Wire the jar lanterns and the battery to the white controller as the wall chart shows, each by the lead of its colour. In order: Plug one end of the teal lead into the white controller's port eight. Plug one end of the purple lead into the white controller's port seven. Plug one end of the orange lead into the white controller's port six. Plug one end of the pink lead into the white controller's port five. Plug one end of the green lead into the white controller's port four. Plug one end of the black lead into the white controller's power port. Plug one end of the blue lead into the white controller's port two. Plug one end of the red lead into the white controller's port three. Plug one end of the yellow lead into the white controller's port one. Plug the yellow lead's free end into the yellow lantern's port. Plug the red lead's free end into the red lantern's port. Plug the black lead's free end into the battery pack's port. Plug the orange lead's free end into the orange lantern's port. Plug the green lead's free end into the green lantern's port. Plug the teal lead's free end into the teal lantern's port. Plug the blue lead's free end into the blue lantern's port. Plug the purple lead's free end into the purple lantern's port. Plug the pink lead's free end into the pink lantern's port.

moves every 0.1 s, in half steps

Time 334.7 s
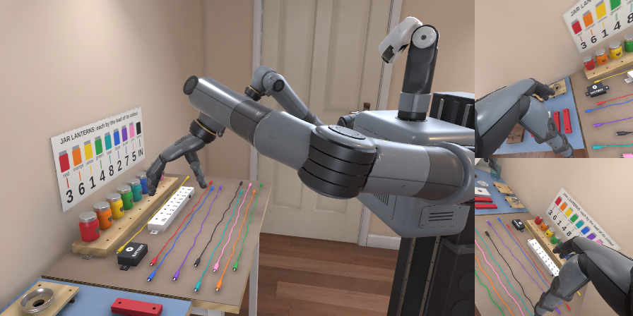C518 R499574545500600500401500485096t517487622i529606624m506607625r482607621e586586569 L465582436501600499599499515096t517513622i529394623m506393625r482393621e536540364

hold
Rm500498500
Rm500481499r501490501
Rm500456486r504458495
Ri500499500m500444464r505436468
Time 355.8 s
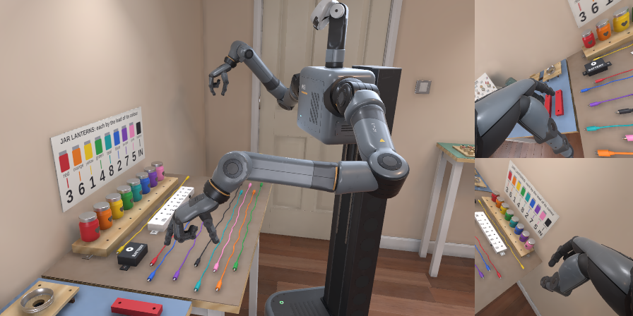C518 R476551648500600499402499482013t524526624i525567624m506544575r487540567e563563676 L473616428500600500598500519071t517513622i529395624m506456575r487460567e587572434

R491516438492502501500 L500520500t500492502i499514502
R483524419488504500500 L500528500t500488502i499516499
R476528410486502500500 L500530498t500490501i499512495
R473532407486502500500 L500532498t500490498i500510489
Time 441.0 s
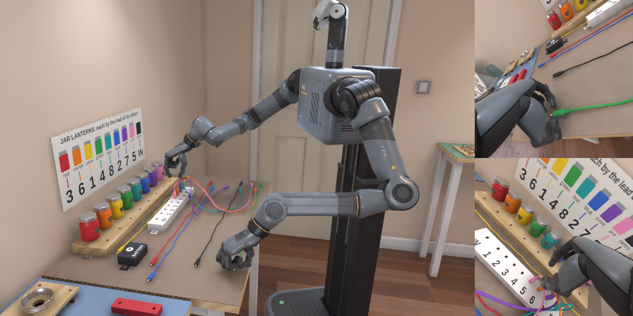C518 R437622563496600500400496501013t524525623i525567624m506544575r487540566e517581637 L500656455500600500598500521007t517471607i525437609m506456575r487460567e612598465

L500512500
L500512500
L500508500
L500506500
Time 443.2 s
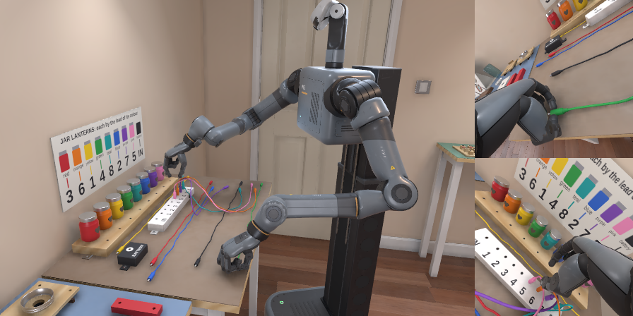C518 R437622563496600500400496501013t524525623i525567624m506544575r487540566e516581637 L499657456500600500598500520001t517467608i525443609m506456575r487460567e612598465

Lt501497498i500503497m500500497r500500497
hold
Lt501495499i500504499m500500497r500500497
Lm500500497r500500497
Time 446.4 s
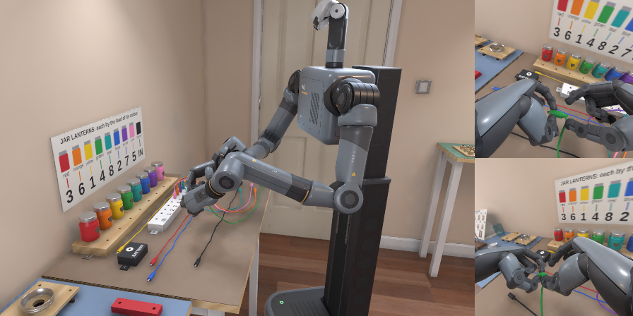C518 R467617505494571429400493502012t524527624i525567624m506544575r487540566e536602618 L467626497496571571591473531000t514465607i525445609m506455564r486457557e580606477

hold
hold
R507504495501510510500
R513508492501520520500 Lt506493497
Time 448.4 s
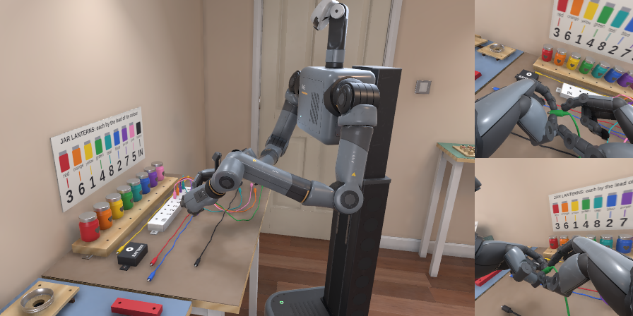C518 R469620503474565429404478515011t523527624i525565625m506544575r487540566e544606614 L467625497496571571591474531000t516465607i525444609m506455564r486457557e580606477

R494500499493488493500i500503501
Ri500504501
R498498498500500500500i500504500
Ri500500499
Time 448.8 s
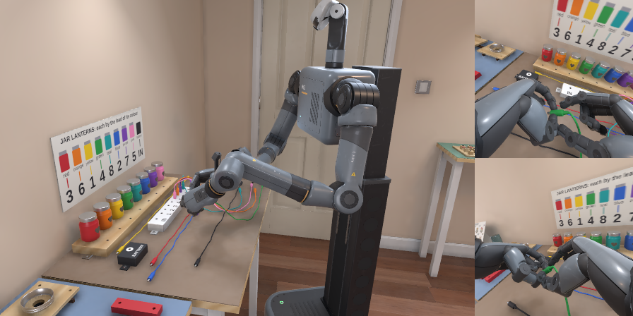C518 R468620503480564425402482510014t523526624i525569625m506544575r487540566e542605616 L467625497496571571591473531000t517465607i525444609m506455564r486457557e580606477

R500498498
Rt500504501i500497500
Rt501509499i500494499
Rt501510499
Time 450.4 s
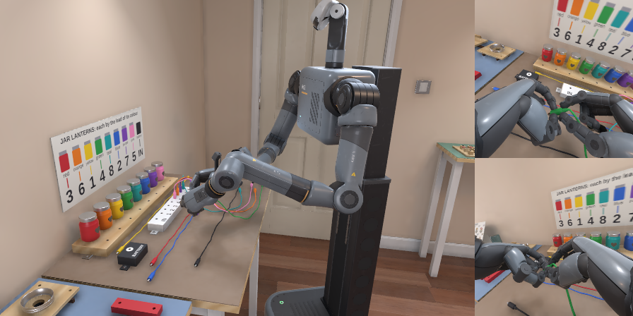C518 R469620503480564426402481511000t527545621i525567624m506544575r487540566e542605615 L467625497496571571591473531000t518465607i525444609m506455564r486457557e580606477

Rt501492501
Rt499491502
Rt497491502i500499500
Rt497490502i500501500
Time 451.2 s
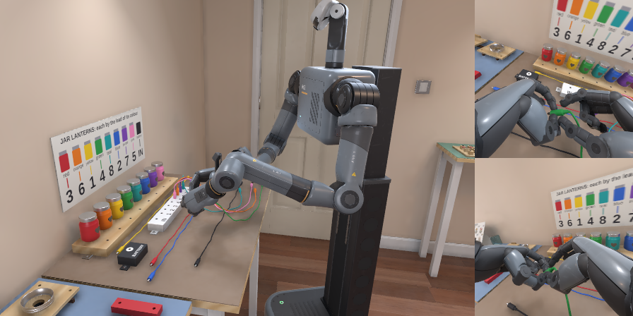C518 R468619502480563425402481511004t525535622i525567624m506544575r487540566e542605615 L468626497496571571591474531000t517466607i525444609m506455564r486457557e580607477

hold
R505502505
R507500511
R507500509
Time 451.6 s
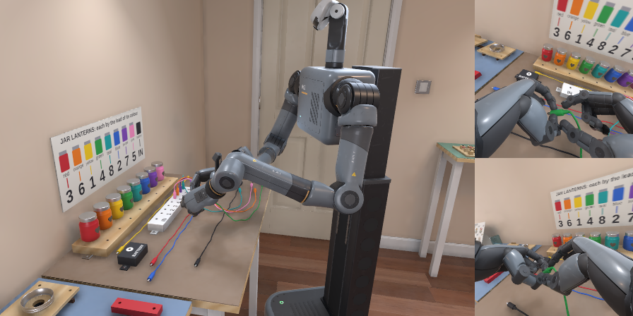C518 R469619504480564425402481511009t524530623i525566625m506544575r487540566e543605617 L468626497496571571591474531000t517465607i525444609m506455564r486457557e580607477

Rt500496501
hold
hold
hold
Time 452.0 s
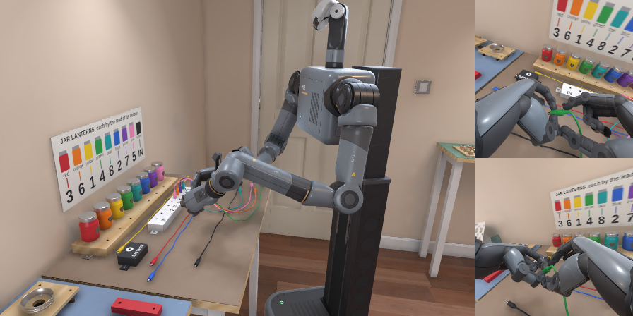C518 R469619504480564426402481511013t523526624i525567625m506544575r487540566e543605617 L467625497496571571591474531000t517466607i525444609m506455564r486457557e580607477

hold
hold
hold
R496500499501492494500
R490500499500486488500
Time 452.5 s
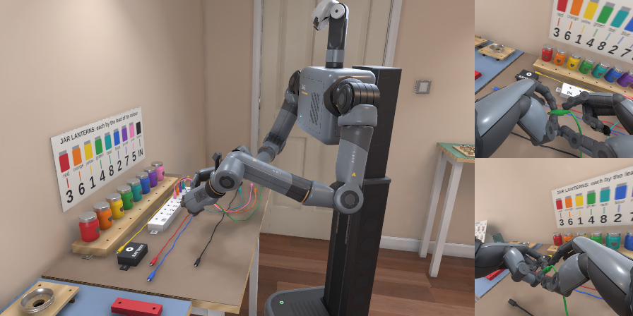C518 R469619504484564425401484507013t524526624i525567625m506544575r487540566e541605618 L468625497496571571591474531000t518466607i525444609m506455564r486457557e580607477

R488498498500486486500
R490498499502488488500
Lt503493497i499508495
hold
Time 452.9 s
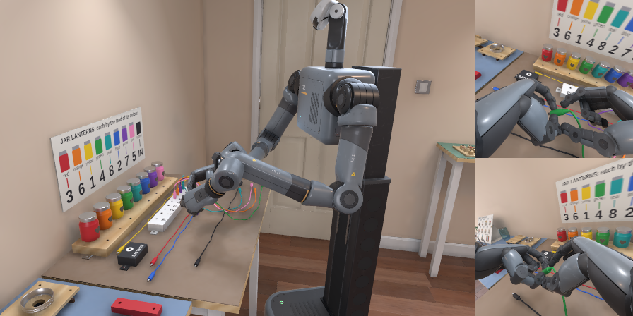C518 R468619503494565425400491500013t523526624i525566625m506544575r487540566e535601620 L467625497496571571591474531000t518466607i525444609m506455564r486457557e580607477

hold
R500500500
Rt500502500i500499500
Rt500507500i500494499
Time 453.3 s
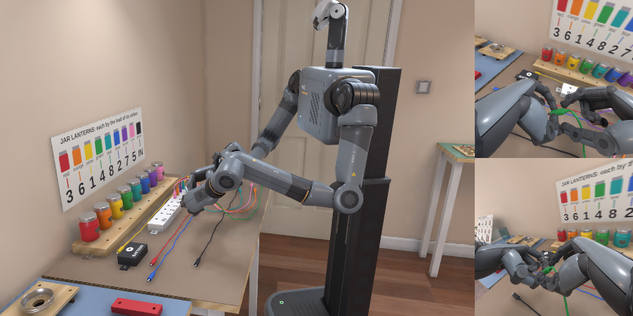C518 R468619503494565425400491500012t523526624i525566625m506544575r487540566e535601620 L467625497496571571591474531000t519466607i525444609m506455564r486457557e580607477

Rt500510499
Rt500510498i499494498
Rt501511497i499494498
Rt501510497
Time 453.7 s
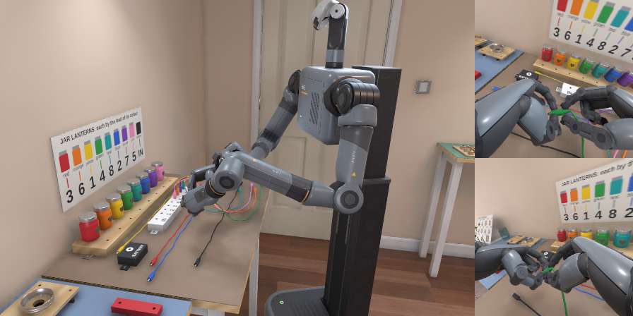C518 R467619503494565425400491500000t524538622i525561623m506544575r487540566e535601620 L468626497496571570591474531000t518466607i525445609m506455564r486457557e580607477

Rt501508498i499494498
Rt501507499
hold
Rt501507499
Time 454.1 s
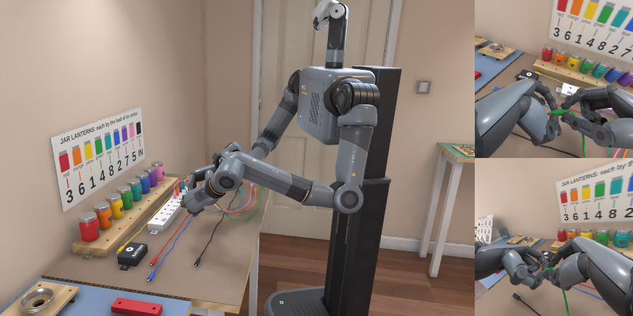C518 R468619503494565425400491500000t524541622i525561623m506544575r487540566e535601620 L468626497496571570591474531000t518466607i525445609m506455564r486457557e580607477

Rt502509497
Rt502511496
Rt502513494
hold
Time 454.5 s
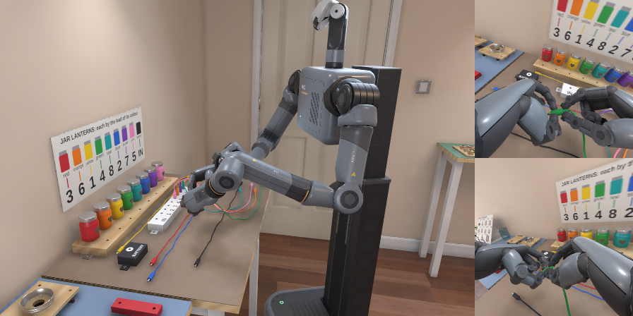C518 R468619503494565425400491500000t525544621i525563624m506544575r487540566e535601620 L467625497496571571591474531000t519466607i525445609m506455564r486457557e580607477

Lt501495498i500505497
Lt500499500i500501500
Lt500501500i500499500
Lt500502500i500499500
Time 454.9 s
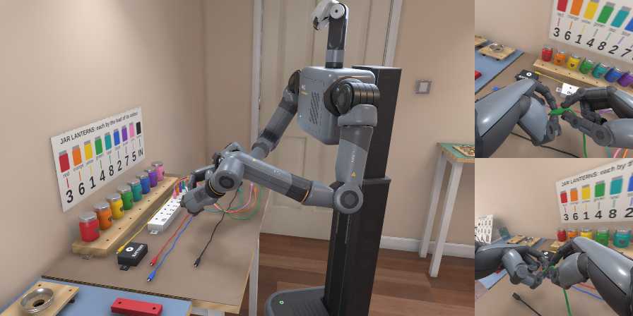C518 R468619503494565425400491500000t525545621i525564624m506544575r487540566e535601620 L467625497496571571591474531001t518467607i525443610m506455564r486457557e580607477

Lt500502500i500498499
Lt500503500i500498499
Lt500505500i501494499m500501503r500501502
Lt499503500m500501507r500501505
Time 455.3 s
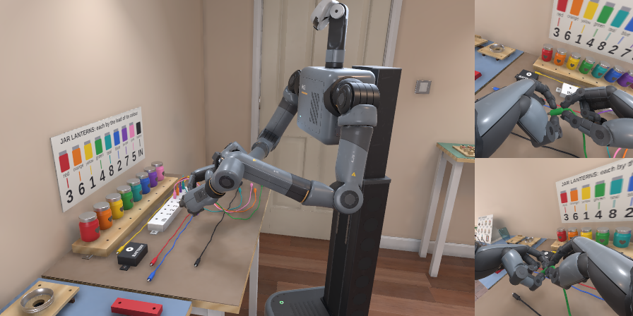C518 R468619503494565425400491500000t525545621i525564624m506544575r487540566e535601620 L467625497496571571591474531007t518471607i525439609m506456565r486457558e580607477

Lt499501500m500502507r500501505
Lm500500507r500501505
Lm500500505r500501505
Lr500501504
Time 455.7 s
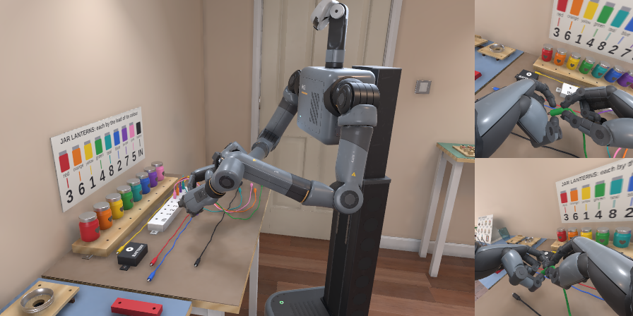C518 R468619503494565425400491500000t525545621i525564624m506544575r487540566e535601620 L467625497496571571591474531008t517471607i525436608m506457573r487459564e580607477

Lr500501503
hold
L501498494m500500501
L501494478
L502490460498500500500
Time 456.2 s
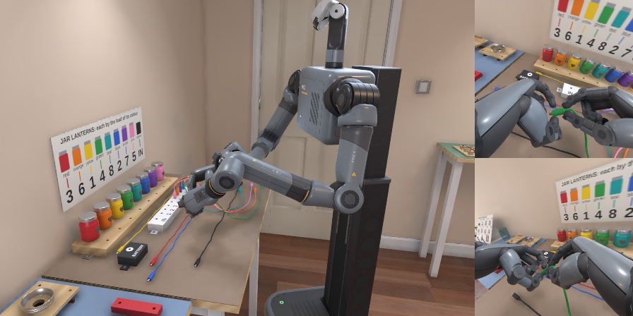C518 R468619503494565425400491500000t525545621i525564624m506544575r487540566e535601620 L468625495496571570591474531008t517471607i526436608m506457575r487460566e580606476

L504488444490502501500
R497496504502500500500 L503488434480506501500
R490486515508500499500 L504490432471508502500
R480476529516500498500 L503496434465510503500
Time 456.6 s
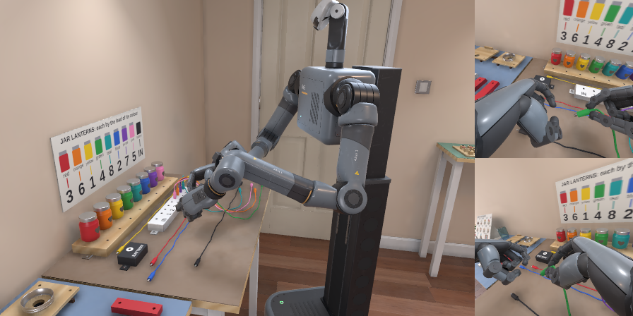C518 R467618505494567426400491500000t525545621i525564624m506544575r487540566e533600621 L468623482498580560593479531008t517471607i526436608m506457575r487460566e579603468

R469470546525502497500e447460529 L505504436463512503500
R461470559531502496500 L505512436464510501500
R454476568535502495500 L505520438465510501500
R451484572537502495500 L504528442465510503500
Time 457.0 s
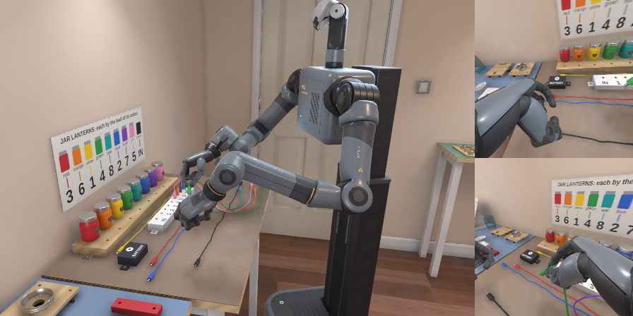C518 R459613517495581442400493500000t525545621i525564624m506544575r487540566e523591627 L470626467501593537595488528008t517471607i526436608m506457575r487460566e580600461

R449492576537502495500 L505540448463510503500
R449500576537502495500e462452523 L506548458465510503500
R449506576537502497500e465454517 L504554470467510503500
R449512572537502497500e470462512 L500552484471508502500
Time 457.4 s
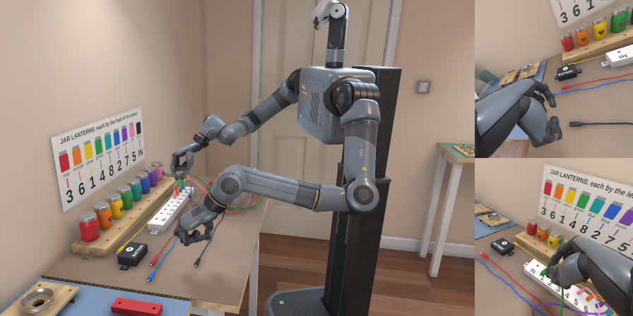C518 R448613534497594466400496500000t525545621i525564624m506544575r487540566e515582632 L471636457501599512597497522008t517471607i526436608m506457575r487460566e583598459

R452522570537502495500e475468505 L501542494478506501500
R454532566535502495500 L502526498486504502500
R462538555533502497500 L502512500
R472542542527502498500 L500504500498500500500
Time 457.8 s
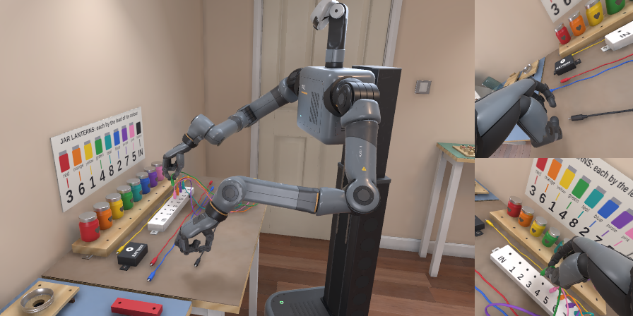C518 R438620549499600492400499501000t525545621i525564624m506544575r487540566e510576632 L471643455500600501598500519008t517471607i526436608m506457575r487460566e584599460

R482544528516502498500 L500500500
R489542519508500499500
R495536509
R497526504
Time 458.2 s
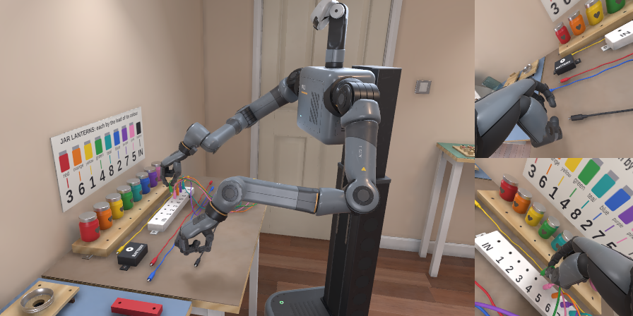C518 R435629554501600500400501501000t525545621i525564624m506544575r487540566e510577630 L471643455500600500598499519008t517471607i526436608m506457575r487460566e584599460

R500514502
hold
hold
R500500500
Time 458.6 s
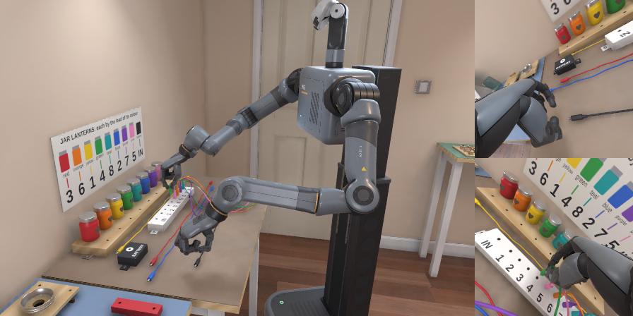C518 R435630554500600500400500501000t525545621i525564624m506544575r487540566e511578630 L471643455500600500598500519008t517471607i526436608m506457575r487460566e584599460

hold
hold
hold
hold
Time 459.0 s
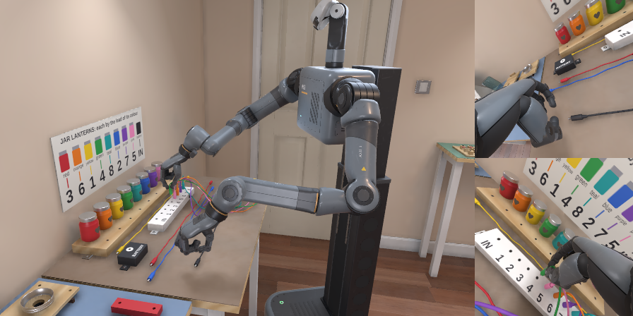C518 R435630554500600500400500501000t525545621i525564624m506544575r487540566e511578630 L471643455500600500598500519008t517471607i526436608m506457575r487460566e584599460

R507506497503500505500
R511514495505502507500
R511516495505502507500
R506516499503500505500
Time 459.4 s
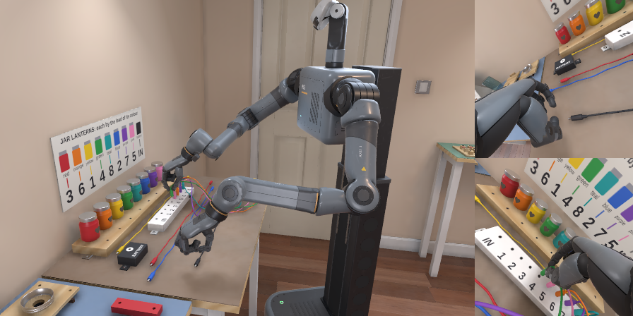C518 R436633553497600503400496502000t525545621i525564624m506544575r487540566e511579629 L471643455500600500598500519008t517471607i526436608m506457575r487460566e584599460

R500514500501500504500
R498512502
R496508501500500500500e496496501
R497506504
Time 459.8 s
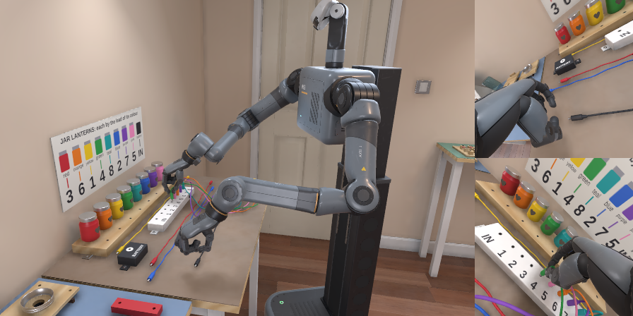C518 R436635554495600503400495502000t525545621i525564624m506544575r487540566e512580629 L471643455500600500598500519008t517471607i526436608m506457575r487460566e584599460

R497506504
R497508504
R500508502
R502510502
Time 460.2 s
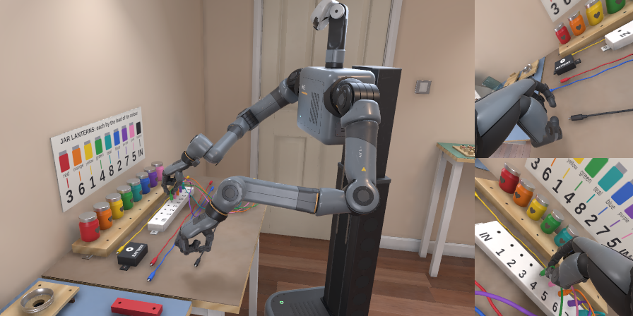C518 R436637554495600503400495502000t525545621i525564624m506544575r487540566e512580629 L471643455500600500598500519008t517471607i526436608m506457575r487460566e584599460

R502510500
R502512500t500508497
R502512500
Rt500507498
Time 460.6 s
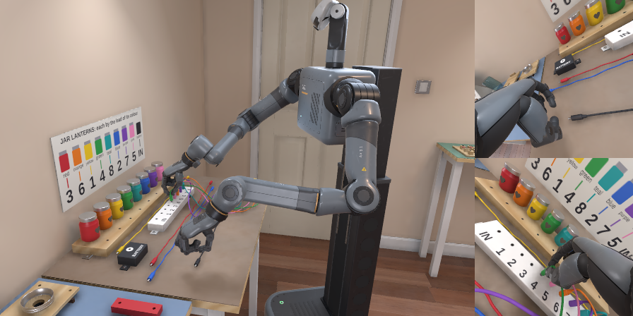C518 R435638554494600503400494502000t525546621i525564624m506544575r487540566e512580629 L471642455500600500598500519008t517471607i526436608m506457575r487460566e584599460

hold
hold
Rt501508497
R506510501
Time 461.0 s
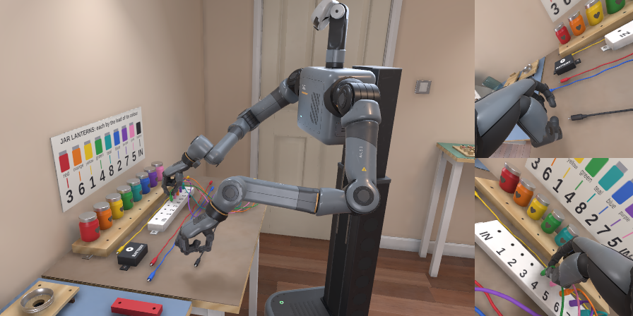C518 R436638554494600503400494502000t525546621i525564624m506544575r487540566e512580629 L471642455500600500598500519008t517471607i526436608m506457575r487460566e584599460

R508512501
R506518501
R504522503
R504526503
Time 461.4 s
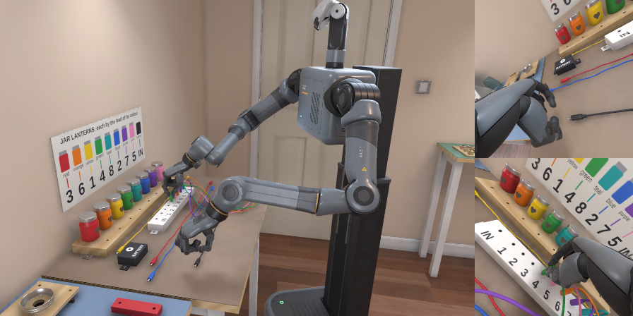C518 R436638554494600503400494502000t525546621i525565624m506544575r487540566e512581629 L471642455500600500598500519008t517471607i526436608m506457575r487460566e584599460

R504528503t501506497
Rt502507496
R504518503
R504508503
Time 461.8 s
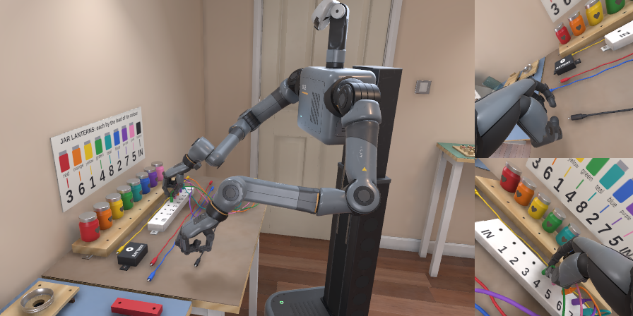C518 R436639554493600503400493502000t525546621i525564624m506544575r487540566e513581629 L471642455500600500598500519008t517471607i526436608m506457575r487460566e584599460

R504498503i499494499
R502498502t501508497
hold
hold
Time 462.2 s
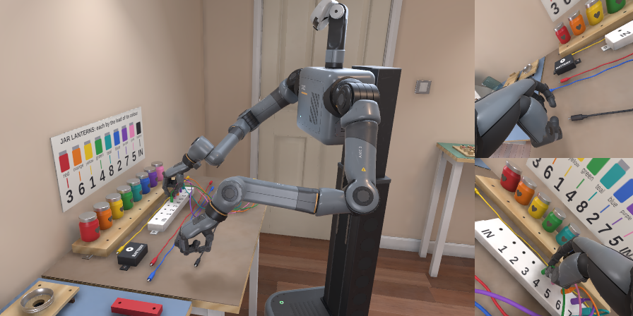C518 R436639554495600503400495502000t526546621i525565624m506544575r487540566e513581629 L471643455500600500598499519008t517471607i526436608m506457575r487460566e584599460

hold
Rt498490503i500502500
Rt500493501i500503500
Rt501493501
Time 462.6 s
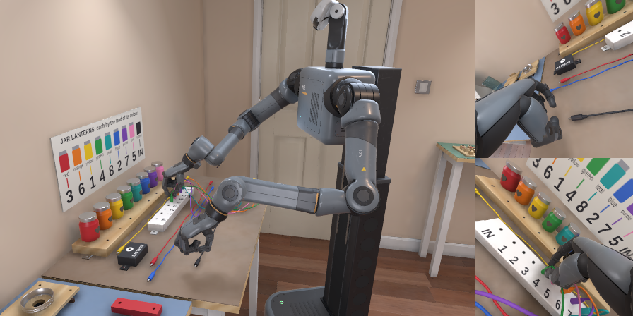C518 R436639554495600503400495502000t525541622i525567624m506544575r487540566e513581629 L471643455500600500598500519008t517471607i526436608m506457575r487460566e584599460

Rt501494500i500502500
Rt500493501
Rt499492501i500499500
Rt499491501i500498500
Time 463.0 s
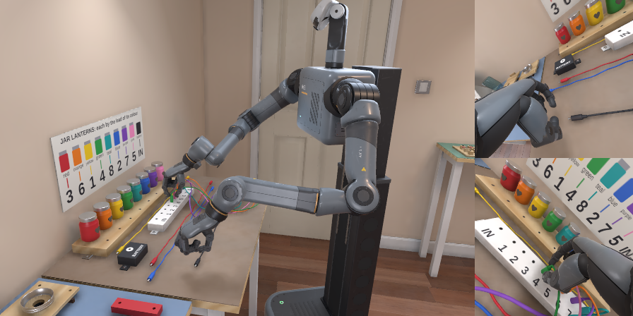C518 R437639554495600503400495502005t526534623i525568624m506544575r487540566e513581629 L471643455500600500598500519008t517471607i526436608m506457575r487460566e584599460

Rt499493501
Ri500497500
Rt499498500i500496499
hold
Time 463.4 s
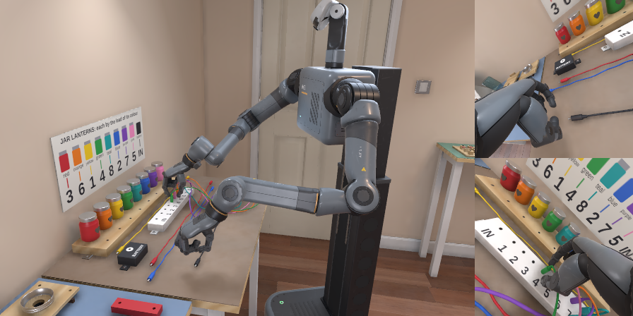C518 R436639554495600503400495502011t525528624i525567625m506544575r487540566e513581629 L471643455500600500598499519008t517471607i526436608m506457575r487460566e584599460

Ri500496499
hold
R502494500i500498500 L499504504
R502480500i500499500 L500520512500502500500
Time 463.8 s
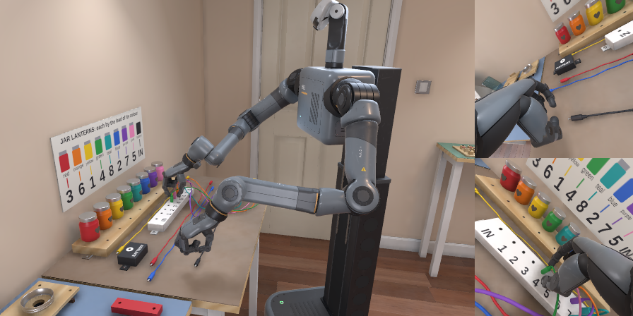C518 R436639554495600503400495502011t524527623i525565624m506544575r487540566e513581629 L471643456500600500598499519008t517471607i526436608m506457575r487460566e584599460

R500462500 L501536518
R500442500i500501500e488478510 L501544518498502502500
R500434500t500499500e486474512 L502542516498504502500
R498438500 L501534510
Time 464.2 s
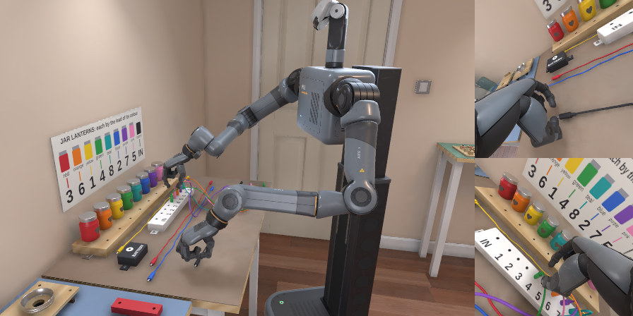C518 R437628554495600503400495502011t524527623i525566624m506544575r487540566e511577631 L471651459500600500599500517008t517471607i526436608m506457575r487460566e584601463

R500454500 L501528506
R500474500 L500520502
L500514500
L500510500
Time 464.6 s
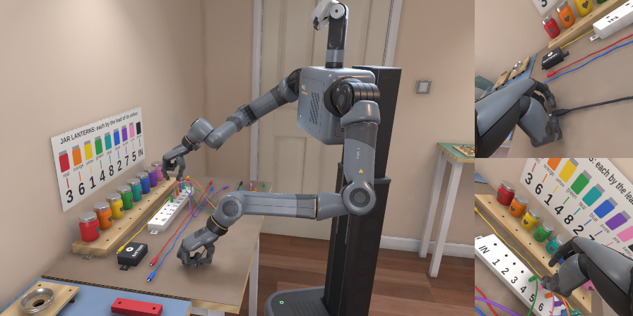C518 R437621554495600503400495502012t524526623i525566624m506544575r487540566e510576632 L471656460500600499599500517008t517471607i526436608m506457575r487460566e584602464

Rt500499501 L500510500
L500510500
L500506500
Li500501500
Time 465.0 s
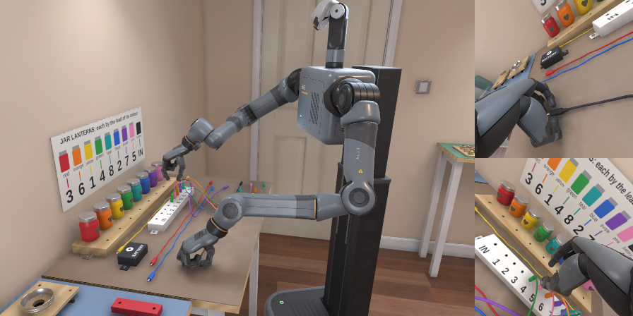C518 R437621554495600503400495502013t524525624i525566624m506544575r487540566e510576632 L471658460500600499599500517007t517470607i526436608m506457575r487460566e584602464

Lt501497499i500503499m500500498r500500499
Lt501494498i500506498m500500497r500500497
Lt501493498i500506498
Lt500496499m500500497r500500497
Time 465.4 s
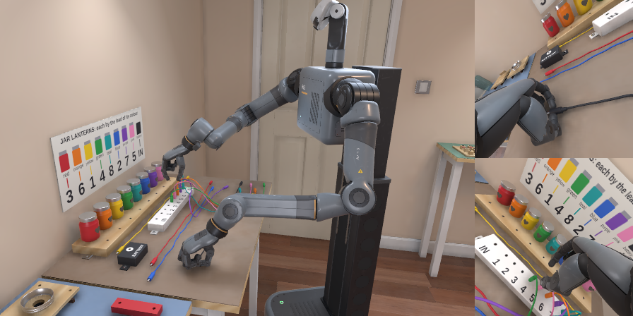C518 R437621554495600503400495502013t524525624i525566624m506544575r487540566e510576632 L471658460500600499599500517001t518466605i525441607m506457572r487460564e584602464

L500502500t500499501i500501501m500500497r500500497
L500504500m500500497
Lt500499500i500501500m500500497r500500497
Lt500498500i500502500m500500497r500500497
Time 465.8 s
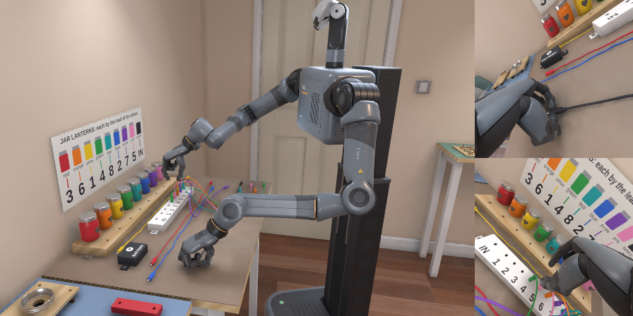C518 R437621554495600503400495502013t524525624i525566624m506544575r487540566e510576632 L471658460500600499599500517000t518465606i525442607m506457568r487460560e584602464

Lt500497500m500500497
Lm500500497r500499498
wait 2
Li500503499m500499498r500499499
hold
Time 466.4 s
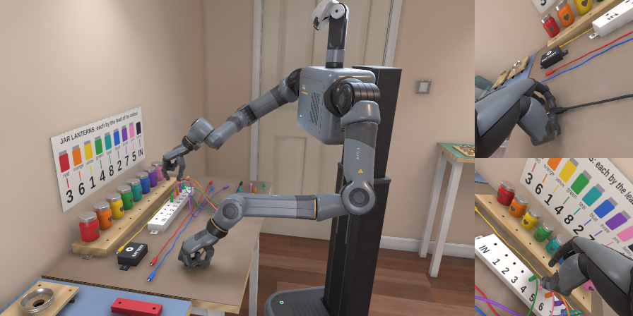C518 R437621554495600503400495502013t524525624i525566624m506544575r487540566e510576632 L471658460500600499599501517000t518465606i525442608m506456564r487458557e584602464

hold
L500500500
hold
hold
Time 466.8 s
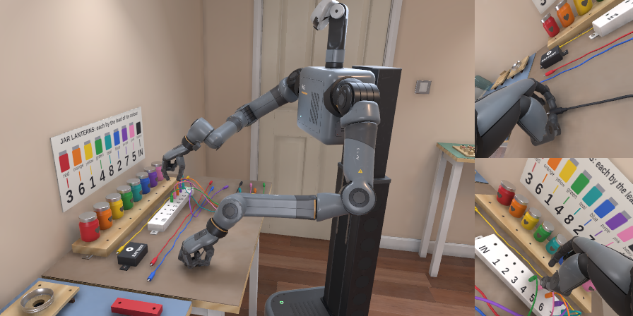C518 R437621554495600503400495502013t524525624i525566624m506544575r487540566e510576632 L471658460500600500599500517000t518465606i525442608m506455564r487458557e584602464

hold
L500500500
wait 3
Lr500499499
Lt500499500i500501500
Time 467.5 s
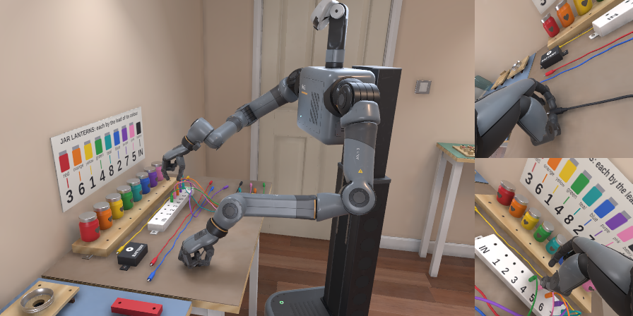C518 R437621554495600503400495502013t524525624i525566624m506544575r487540566e510576632 L471658460500600499599500517000t518465607i525442608m506455564r486457557e584602464

Lt500501500i500499500r500501500
Lr500501501
Lt500502500i500498500
Lt500502500
